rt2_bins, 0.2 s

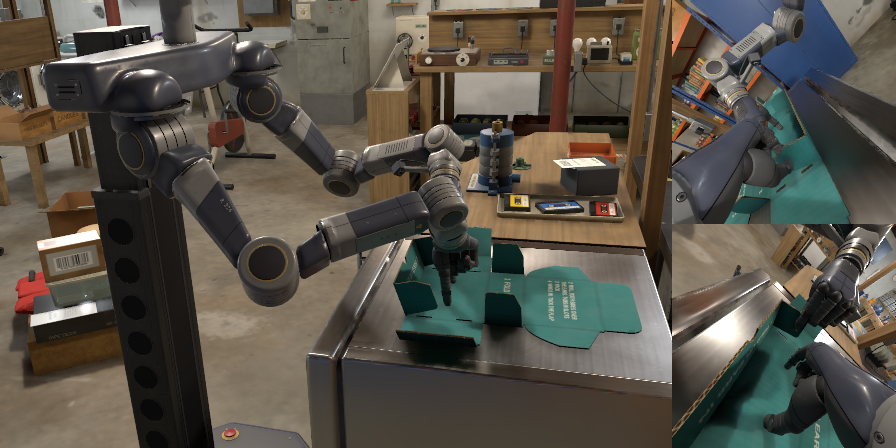R 546 -26 866, 8 1 -100, -3 100 1, 51, tips 15 1 124, 14 89 125, 6 44 72, -10 41 64, -21 40 57. L 514 83 901, 17 -25 -95, 2 97 -25, 0, tips 16 -42 123, 16 -54 125, 6 -45 63, -10 -42 56, -22 -42 51. Base. Camera 693 -1168 1438, -29 89 -36, 96 29 -5

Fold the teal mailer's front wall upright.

0 128 128 128 128 128 128 131 127 127 128 128 128 128 128 128 128 128 128 129 128 128 129 121 128 141 131 124 133 255 126 146 135 124 109 137 128 128 128 128 129 128 128 128 128 128 128 128
